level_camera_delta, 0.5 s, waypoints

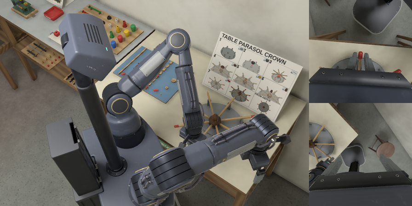R 244 1032 500, 0 100 0, 20 0 -98, 110. L 69 1299 721, 0 100 0, -77 0 63, 21. Base. Camera 1364, -6 80 60, 100 8 0

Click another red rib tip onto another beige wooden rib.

R500500501 L490475530500500500500 B500500500
